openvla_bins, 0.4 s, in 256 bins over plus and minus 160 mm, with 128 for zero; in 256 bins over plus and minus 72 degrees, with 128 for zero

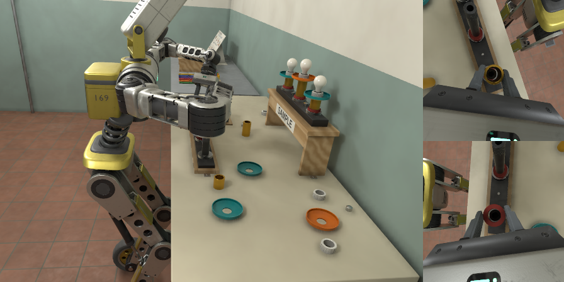R -18 -40 1199, -25 55 79, 93 -10 36, 47. L -51 -182 1459, -26 96 -7, -91 -23 33, 37. Base. Camera 618, 7 -90 -43

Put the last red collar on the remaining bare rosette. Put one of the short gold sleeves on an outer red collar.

128 134 130 128 128 128 67 128 133 130 128 128 128 45 128 128 128
